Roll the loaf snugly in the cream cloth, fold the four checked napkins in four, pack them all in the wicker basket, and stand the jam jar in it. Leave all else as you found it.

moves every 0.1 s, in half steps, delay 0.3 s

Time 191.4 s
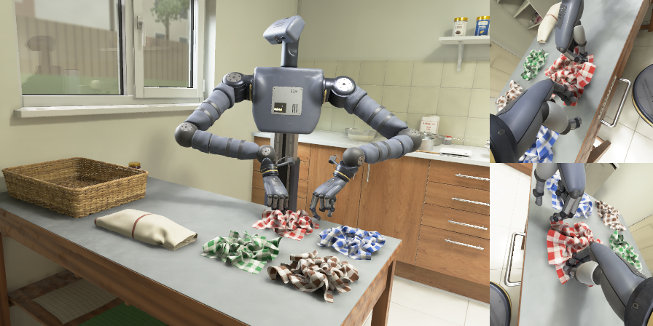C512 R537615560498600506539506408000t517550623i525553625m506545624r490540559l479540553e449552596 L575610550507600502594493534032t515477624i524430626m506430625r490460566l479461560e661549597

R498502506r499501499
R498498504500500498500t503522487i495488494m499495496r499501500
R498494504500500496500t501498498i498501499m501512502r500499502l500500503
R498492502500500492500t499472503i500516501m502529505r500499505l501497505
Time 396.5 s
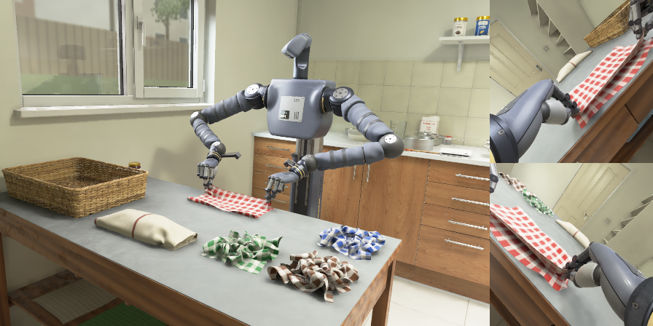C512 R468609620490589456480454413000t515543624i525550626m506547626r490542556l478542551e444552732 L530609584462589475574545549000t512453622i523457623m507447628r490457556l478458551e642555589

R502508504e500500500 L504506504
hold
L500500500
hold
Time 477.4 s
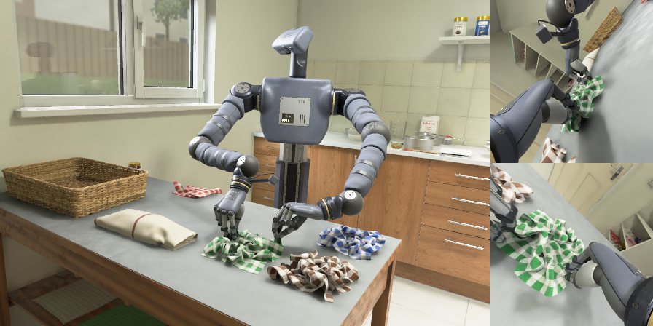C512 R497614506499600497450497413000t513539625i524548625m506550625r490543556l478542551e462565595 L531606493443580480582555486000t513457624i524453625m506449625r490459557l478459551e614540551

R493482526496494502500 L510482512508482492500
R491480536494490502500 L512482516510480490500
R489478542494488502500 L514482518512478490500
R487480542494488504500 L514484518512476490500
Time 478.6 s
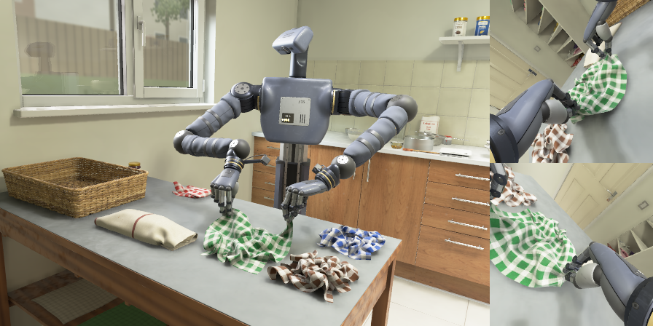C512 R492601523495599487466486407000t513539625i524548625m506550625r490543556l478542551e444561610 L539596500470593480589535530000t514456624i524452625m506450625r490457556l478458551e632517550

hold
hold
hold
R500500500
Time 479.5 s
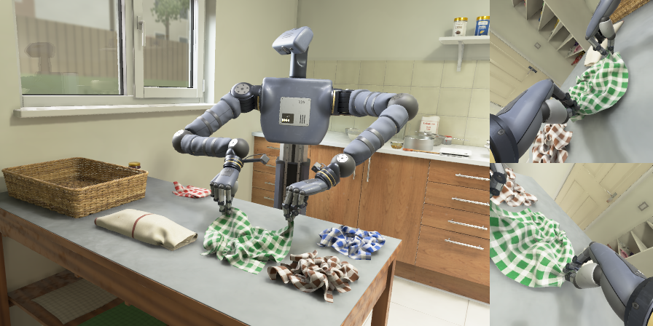C512 R492601524495599487467486407000t513539625i524548625m506550625r490543556l478542551e444561611 L539596501471594480588534532000t514456624i524452625m506450625r490457556l478458551e632516550

R539488543500488500500 L553482539510476496500
R541488543500488500500 L553482539510474496500
R541488543500488500500 L553482539510474494500
R539488543500490500500 L553484539510476494500
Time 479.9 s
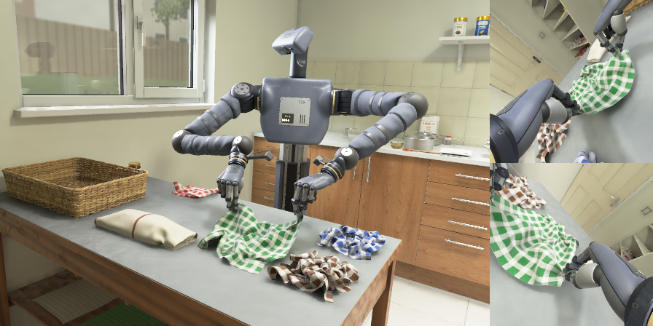C512 R498599531496599487473486405000t513539625i524548625m506550625r490543556l478542551e443562612 L548593507476595481584530546000t514456624i524452625m506450625r490457556l478458551e641515553

R533490535500490500500e502500500 L545486533508480496500
R525492525502492500500e500496496 L533488525506484496500
R512496514 L516494514504490498500
hold
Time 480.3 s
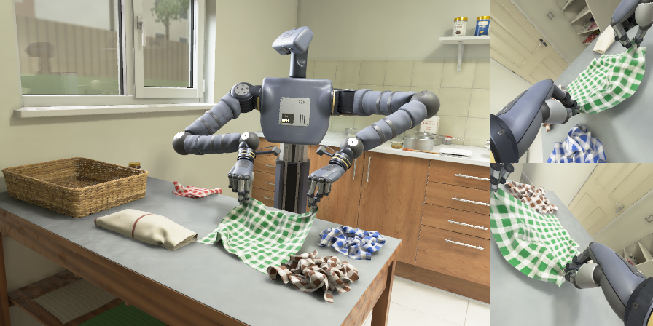C512 R505597539497599486480486403000t513539625i524548625m506550625r490543556l478542551e443563613 L558590514482597484576524561000t514455624i525452625m506450625r490457556l478458551e654514559

R500500500 L500500500
hold
hold
hold
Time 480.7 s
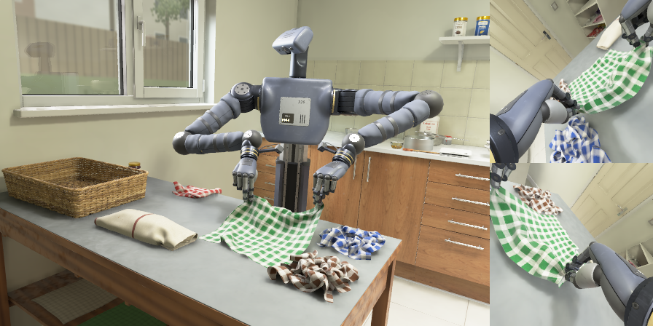C512 R509596543497599487483487402000t513539625i524548625m506550625r490543556l478542551e444563613 L563589518485598485571521567000t514455624i525452625m506450625r490457556l478458551e658513562

hold
hold
B498500498
B489500489
B474501476
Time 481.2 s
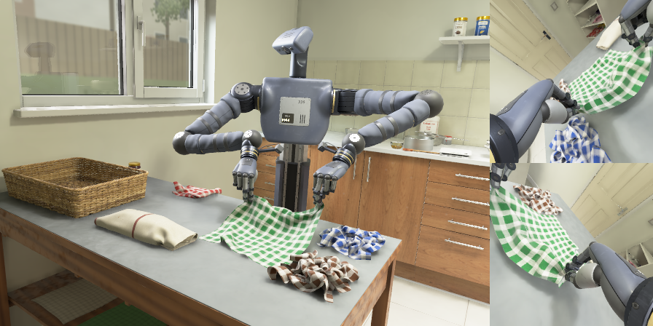C512 R509596543497599487483487402000t513539625i524548625m506550625r490543556l478542551e444563613 L563588518485598485571521567000t514455624i525452625m506450625r490457556l478458551e658513562

R498496508498500500500 L498496506 B460501461
B450502452
L498494510 B443503445
R500500502 B441503442
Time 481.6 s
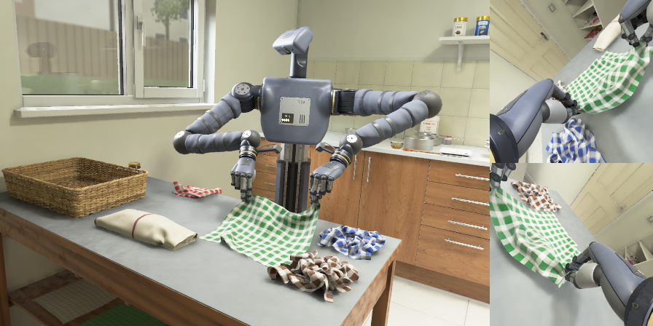C512 R506597548497599488480487403000t513539625i524548625m506550625r490543556l478542551e443563622 L559589521484598487573521565000t514455624i525452625m506450625r490457556l478458551e655513564

B444503446
B450502453
B460502463
B473501475
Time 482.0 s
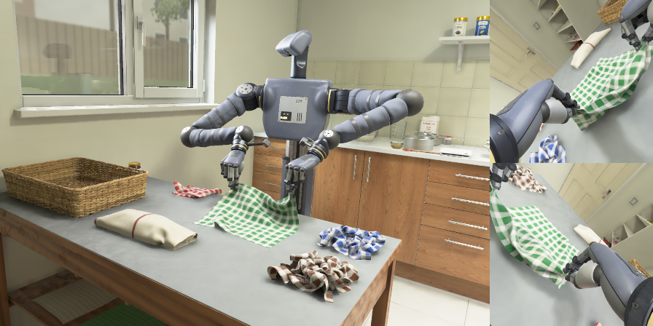C512 R495596583495599487465486407000t513540625i524548625m506550625r490543556l478542551e444563664 L543588548482598489582521552000t514455624i524452625m506449625r490457556l478458551e645513572

R500502494 B488500489
R500504490 L502504492
hold
hold
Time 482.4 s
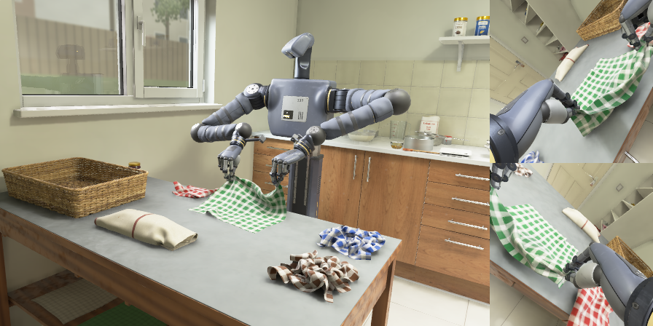C512 R491596609493599487454486412000t513540625i524548625m506550625r490543556l478542551e450563695 L534588568481598490588521542000t514455624i524452625m506449625r490457556l478458551e638513580

L500498504
hold
hold
hold
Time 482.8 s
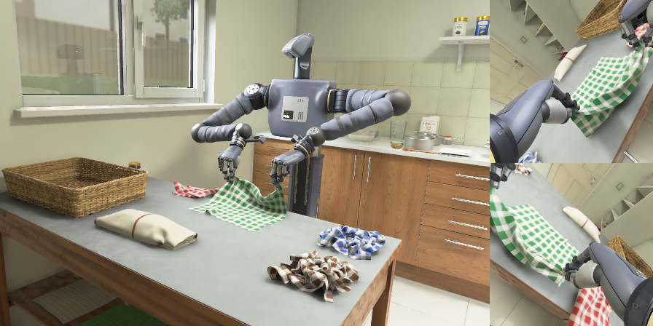C512 R491596607493599488454486412000t513540625i524548625m506550625r490543556l478542551e451563695 L535589567481598491588521543000t514455624i524452625m506449625r490457556l478458551e639513580

hold
hold
hold
hold
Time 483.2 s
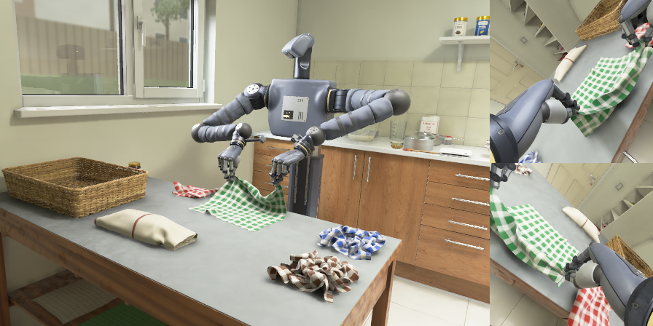C512 R491596608493599488454486412000t513540625i524548625m506550625r490543556l478542551e451563695 L535589567481598491588521542000t514455624i524452625m506449625r490457556l478458551e638513580

hold
hold
hold
R502506504 L504508508
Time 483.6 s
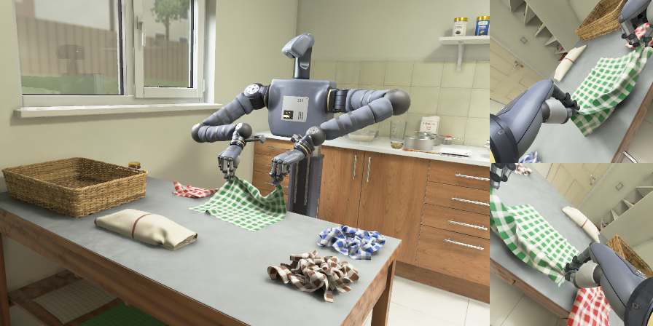C512 R491596608493599488454486412000t513540625i524548625m506550625r490543556l478542551e451563695 L534588568481598491588521542000t514455624i524452625m506449625r490457556l478458551e638513580

R504514508498498502500 L510518516498500502500
R506522514496496502500 L517526524498500504500
R506526518494496502500 L523534528498500504500
R508530520494496502500 L525538531498500504500
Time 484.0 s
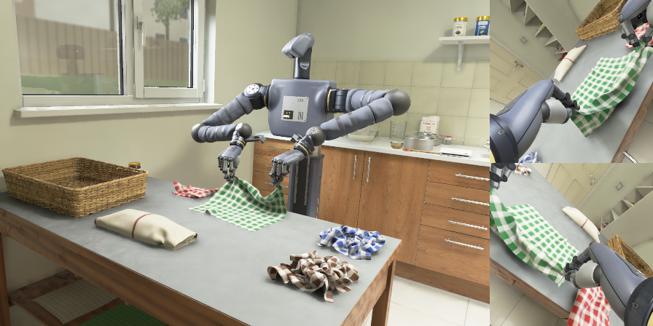C512 R491596608493599488454486412000t513540625i524548625m506550625r490543556l478542551e451563695 L534589568481598491588521542000t514455624i524452625m506449625r490457556l478458551e639514580

R506530518494494502500 L523538532498500504500
R506530516494494502500 L521536530498502504500
R504530514494496502500 L519532526498502504500
R504528510 L514528522498500504500
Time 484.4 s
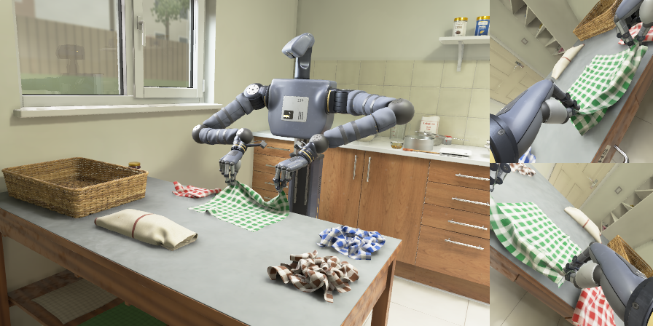C512 R492602612492598484457482412000t513540625i524548625m506550625r490543556l478542551e451565700 L539596574478597489587524542000t514455624i524452625m506449625r490457556l478458551e644523582

R502528508496498502500 L512524518498500504500
R502526506496496502500 L512524518498500504500
R500526506 L510522516498500504500
R502522504498498500500 L508518514498500504500
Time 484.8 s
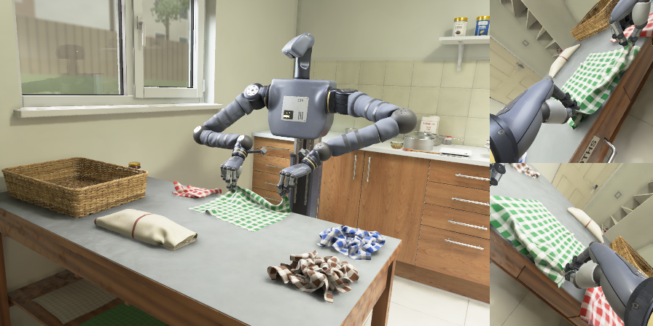C512 R493608614491598480460478411000t513540625i524548625m506550625r490543556l478542551e452567706 L543603579475596488587527541000t514455624i524452625m506449625r490457556l478458551e649531585

R502516504498498500500 L506512508
Re496496500 L504508504
hold
hold
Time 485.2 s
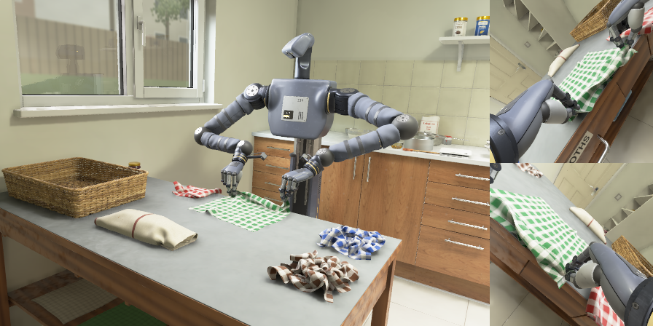C512 R493613615491597478462476411000t513540625i524548625m506550625r490543556l478542551e452569708 L545607582473595487586530541000t514455624i524452625m506449625r490457556l478458551e652536588

hold
R500500500
hold
Rt505528486i496490495m499490493r500499502l500499501
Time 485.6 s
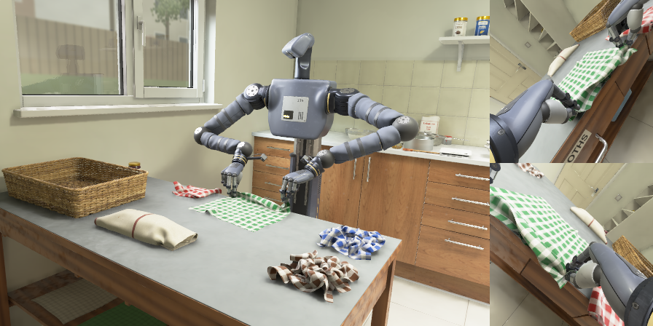C512 R494615616491597477463476411000t513540625i524548625m506550625r490543556l478542551e452568708 L545609583472595487586531541000t514455624i524452625m506449625r490457556l478458551e653537589

Rt503504496i500508500m500507498r500498507l501499503
Rt501486500i500519501m500518500r500498506l501498507
Rt500482500i500522500m499520501l500499504
Rt500482502i499516500m498515502r500500502
Rt500492501i499506500m499505501r500500502l500500502
Rt500498500m499500500r500500502
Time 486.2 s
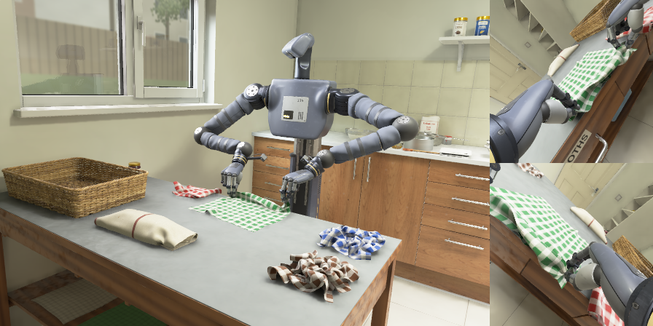C512 R494615616491597477463476411002t515539623i525556625m508558624r490541561l479540554e452568708 L545609583472595487586531541000t514455624i524452625m506449625r490457556l478458551e653537589

Rt500501500r500500502
Rr500500502l500500501
hold
Rl501500501
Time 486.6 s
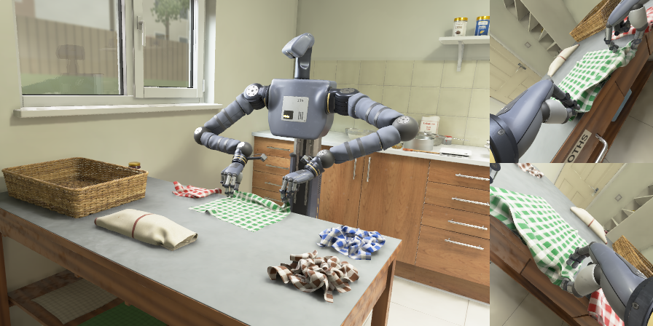C512 R494615616491597477463476411034t515522625i524571625m506571626r490540564l478539557e452568708 L545609583472595487586531541000t514455624i524452625m506449625r490457556l478458551e653537589

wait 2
R502496506494498502500t500496500i500504500m500504500
R506492514486496506500
R509488524478496508500
R513484530472494511500t500497500i500502500m500502500
R513486530470494511500t500494500i500505500m500505500
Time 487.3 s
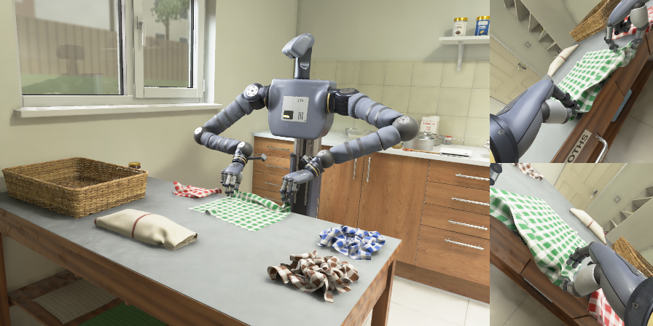C512 R494614616490597476463474411033t515523625i524571626m506571625r490540566l479539559e452568709 L545609583472595487586531541000t514455624i524452625m506449625r490457556l478458551e653537589

R509492528472494511500t500495500
R509500524472492509500
R506506522472492509500
R504508522472492509500
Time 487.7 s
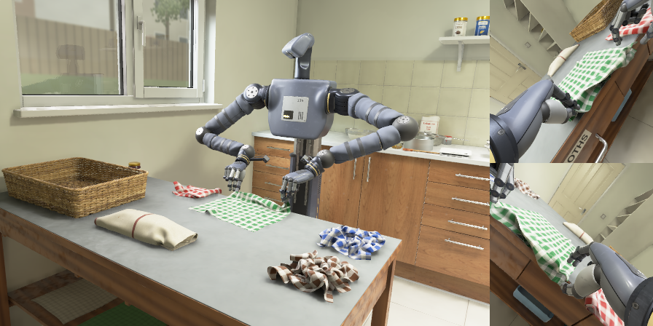C512 R496611621484588455470453417046t515516625i524577626m506577625r490540566l479539559e453569718 L545609583472595487586531541000t514455624i524452625m506449625r490457556l478458551e653537589

R504508522472492509500e503496524
R504508520474492507500
R504508518474492507500
R504510514474492509500
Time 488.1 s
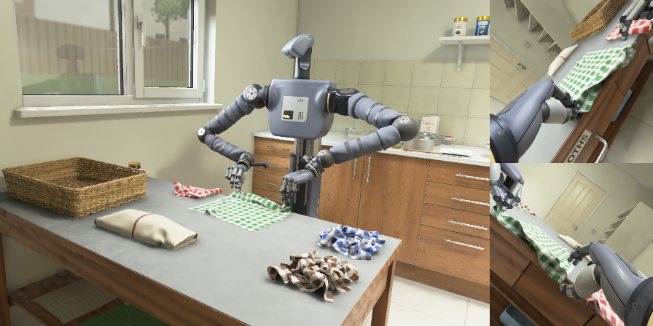C512 R497612626482576438479435427049t515515625i524579626m506579625r490540566l479539559e454569727 L545609583472595487586531541000t514455624i524452625m506449625r490457556l478458551e653537589

R502514510474492507500
R500518502474494505500
R498522496474496505500
R498522494476496507500
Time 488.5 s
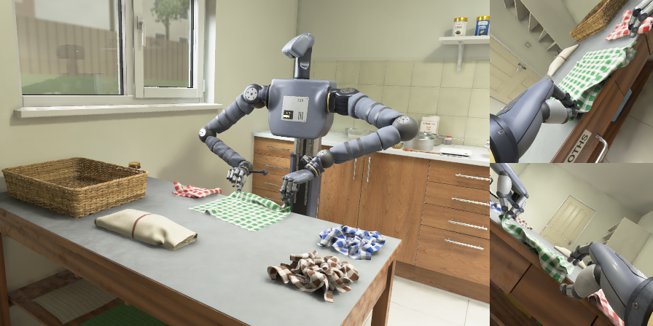C512 R498613629482562423487421440049t515515625i524579626m506579625r490540566l479539559e455569730 L545609583472595487586531541000t514455624i524452625m506449625r490457556l478458551e653537589

R500522494476496505500
R500518496480496502500
R498512496486498502500
R498506498
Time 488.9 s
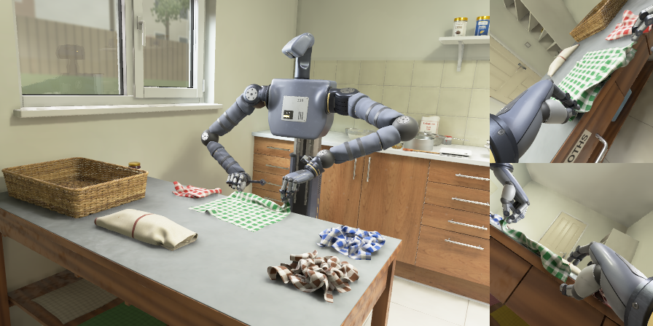C512 R498617628483545412492411455049t515515625i524579626m506579625r490540566l479539559e459574728 L545609583472595487586531541000t514455624i524452625m506449625r490457556l478458551e653537589

hold
hold
R500502500496500502500t500507500i500495500m500492500
R500504498490502504500m500490500
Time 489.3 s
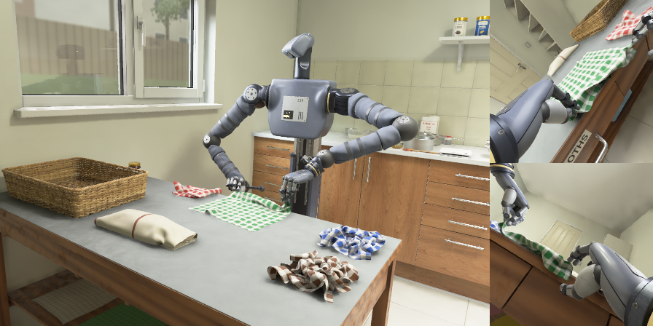C512 R498619627484537409493407463049t515515625i524579626m506579625r490540566l479539559e462577726 L545609583472595487586531541000t514455624i524452625m506449625r490457556l478458551e653537589

R502508498482506504500t500506500i500494500m500495500
R502510498478508504500t500505500i500494500m500496500
R502510496476508505500t500504499i500498499
R502508496476506505500t501515497i499493499m500492498r500500498l500500498
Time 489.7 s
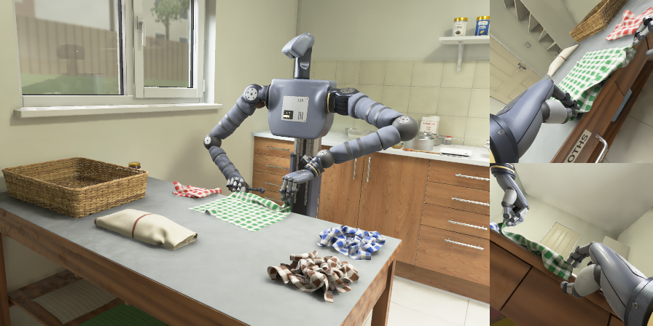C512 R498620627482532407495405468037t515520625i524575626m506571625r490540566l479539559e463578725 L545609583472595487586531541000t514455624i524452625m506449625r490457556l478458551e653537589

R500508494482506504500t500505499i500497499m500498499r500499500l500499500
R498506490488504504500t501511497i499493499m500495498r500500498l500500498
R498502486492502502500t500493501i501502500m500503501r500500501l500500501
R496500482i500503501
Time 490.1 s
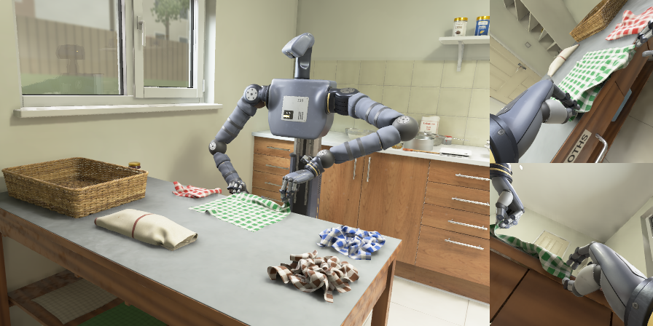C512 R498621626477515404497401485021t515530623i523568625m506566624r490540565l479539558e470584720 L545609583472595487586531541000t514455624i524452625m506449625r490457556l478458551e653537589

R494500480
R494500482t500502501i500498501m500497501
R496498486i500496500m500496500
R498498490i500495500m500495500
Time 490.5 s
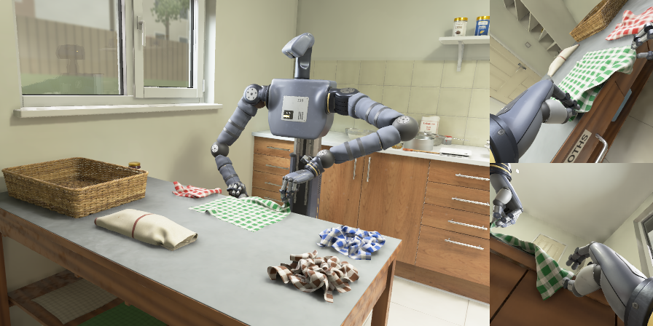C512 R497621623475510404498401490027t515526624i523569625m506568625r490540566l479539559e473587717 L545609583472595487586531541000t514455624i524452625m506449625r490457556l478458551e653537589

R500496494t500504499i500497499m500498499
R500494498t501512497i499494499m500494498r500500498l500500498
R500492502t501520493i499490497m500491496r500500497
R500494502t501517494r500500497l501500497
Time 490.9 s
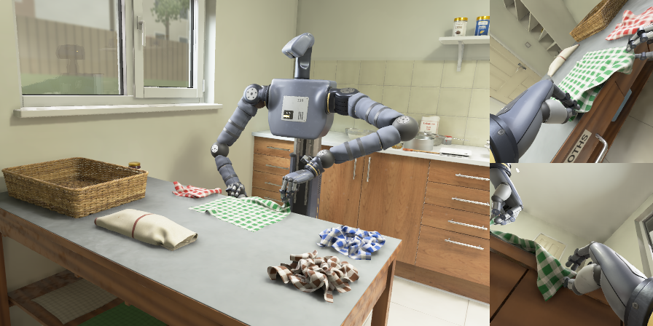C512 R496621620475510404498401490019t516530624i523565625m506564625r490540566l479539559e473587715 L545609583472595487586531541000t514455624i524452625m506449625r490457556l478458551e653537589

R500496502t500508498m500495499r500500497
Rt500501500i500499500m500498500r500500497l501501498
R500498500t500498501m500499500r500500497l501501498
Rt499497501i500500501m500499500r500500497l500500498
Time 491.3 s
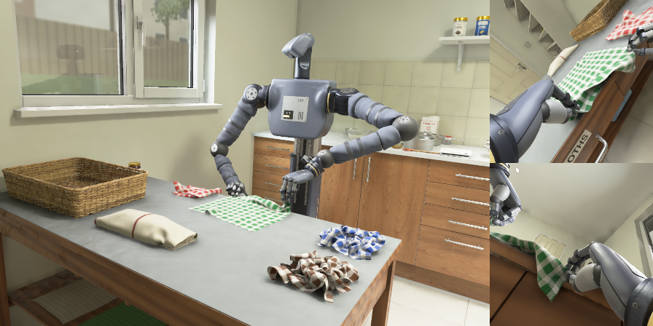C512 R496620620475510404498401490000t516543620i523558624m506558623r490540563l479539557e472586715 L545609583472595487586531541000t514455624i524452625m506449625r490457556l478458551e653537589

Rt499496502m500500501r500501497l500500498
Rt499496502i501501501m500501501r500501499l500501499
Rl500501500
Rr500501502l500500502
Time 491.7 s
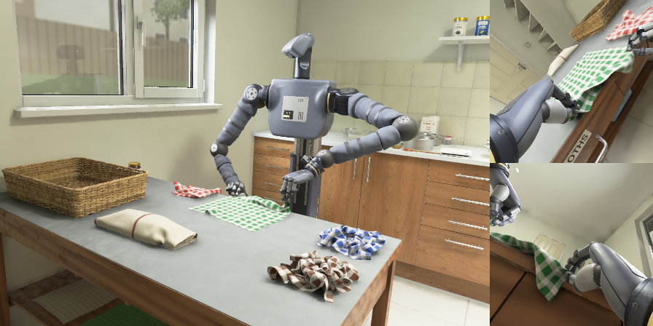C512 R496619620475510404498401490002t516541622i523558624m507557624r490540559l479540554e472586715 L545609583472595487586531541000t514455624i524452625m506449625r490457556l478458551e653537589

Rt500499500r500500503
Rl500499503
Rt500499500r500499502
R500500504502500500500t500498501i500501501m500501501r500500502
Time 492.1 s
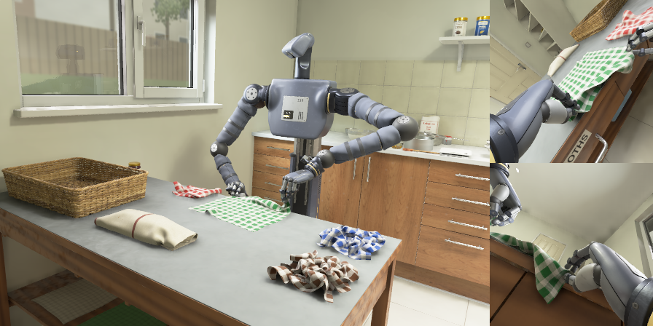C512 R496619620475510404498401490006t515537624i524558625m507558624r490541560l479540554e472586715 L545609583472595487586531541000t514455624i524452625m506449625r490457556l478458551e653537589

R500498512504500498500t500492501i500507501m500507501l500500502
R500494522508500498500t500486501i500513500m500513501r500500502
R499492530510500498500t500485500i500514499m500514500l500500502
R499490532514502496500t500496500i500503500m500503500r499500502
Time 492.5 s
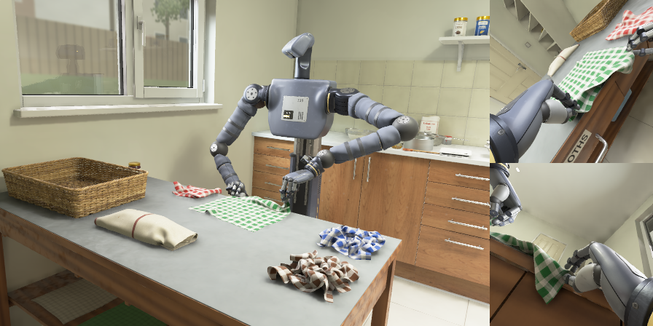C512 R496619620475511404498401489007t515536624i524559625m507559625r491540562l478540557e472586716 L545609583472595487586531541000t514455624i524452625m506449625r490457556l478458551e653537589

R500486522518502494500t500493500i500506500m500506500
R498480508522504494500t500492500i500507500m500508500
R498476494526504491500i500508500r500500501
R500474486528504491500
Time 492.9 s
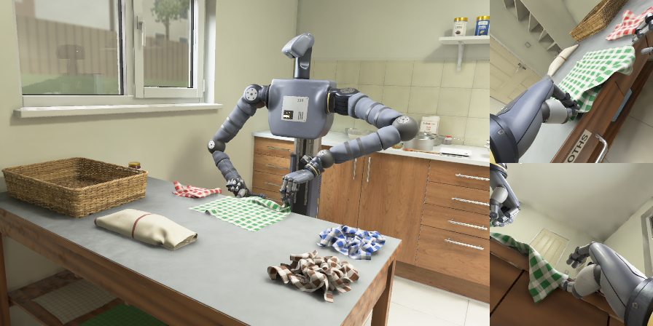C512 R496618626475521405495402480033t515523624i524571626m507571625r490541565l478540559e468583722 L545609583472595487586531541000t514455624i524452625m506449625r490457556l478458551e653537589

R502472482528504491500
R502472482528504491500e480480504
R502472484528504491500e480482498
R500472482530504491500
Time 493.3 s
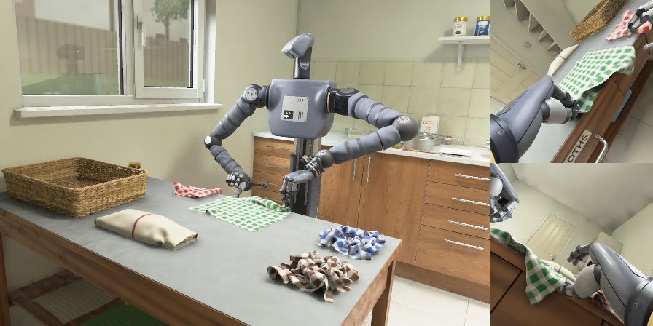C512 R496613625474540412488409461050t515514624i524579626m507580625r490541566l478540559e463578727 L545609583472595487586531541000t514455624i524452625m506449625r490457556l478458551e653537589

R500472482530506491500
R500474480530506489500
R497482474530504489500
R495490466530504489500
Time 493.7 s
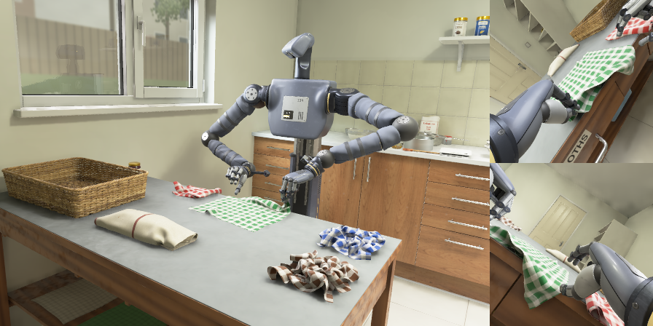C512 R496608622475560424481420443050t515514624i524579626m507580625r490541566l478540559e459574727 L545609583472595487586531541000t514455624i524452625m506449625r490457556l478458551e653537589

R493500458530504489500 L500500500
R493504454530504489500
R491504452530504487500
R493504458528504487500e495496440
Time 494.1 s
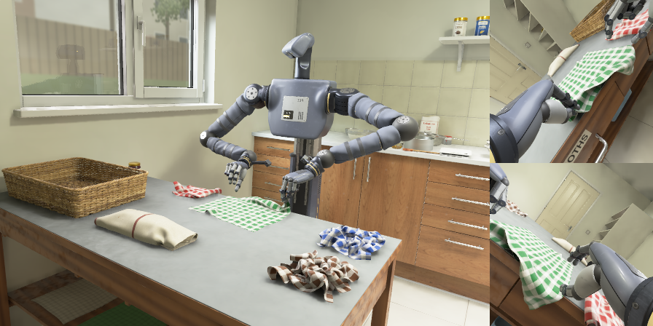C512 R496606616478577440473436428050t515514624i524579626m507580625r490541566l478540559e458574723 L545609583472595487586531541000t514455624i524452625m506449625r490457556l478458551e653537589

R493508466522504492500e497494450 Le498494498
R496512478516502496500
R498514490
R498516498
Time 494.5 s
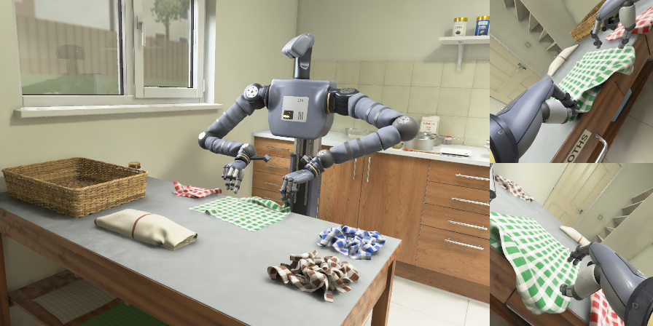C512 R494607607483589458466455417050t515514624i524579626m507580625r490541566l478540559e457574711 L545609583472595487586531541000t514455624i524452625m506449625r490457556l478458551e653537589

R500516502
R500514500
R500512500
R500508500
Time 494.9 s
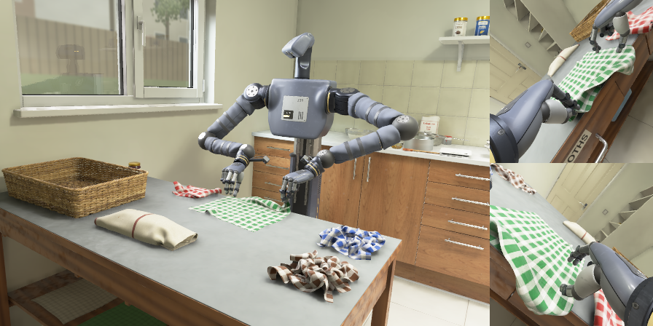C512 R494610605484591463465460415050t515514624i524579626m507580625r490541566l478540559e458574706 L545609583472595487586531541000t514455624i524452625m506449625r490457556l478458551e652536588

R500504500
hold
hold
R496504494
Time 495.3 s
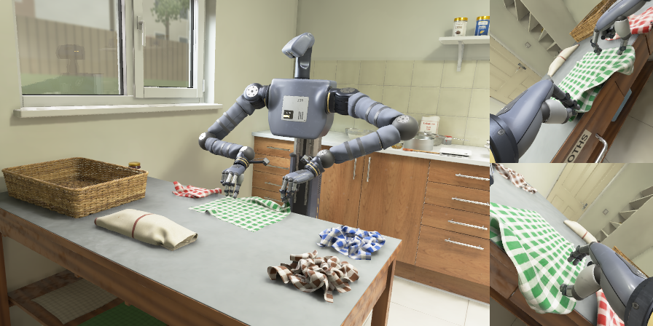C512 R494612605484591463465459416050t515515624i524579626m507580625r490541566l478540559e458575707 L545609583472595487586531541000t514455624i524452625m506449625r490457556l478458551e652536588

R494504490
R490504484
R486506478
R483506476498502500500t501503500
R483506476
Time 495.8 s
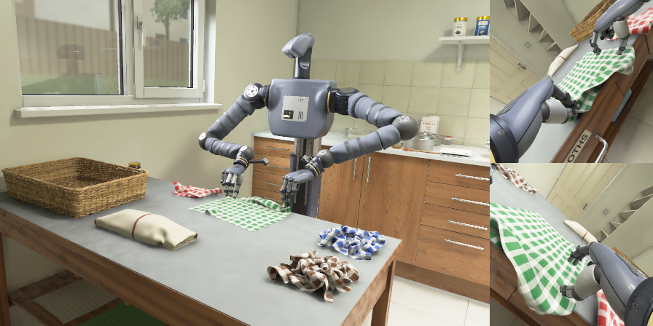C512 R494612604484592463465460415052t515512624i524579626m507580625r490541566l478540559e458575706 L545608583472595487586531541000t514455624i524452625m506449625r490457556l478458551e652536588

R483508476t501504500
R483508476t500504500
R483508476t500505500
R483508476e496496486
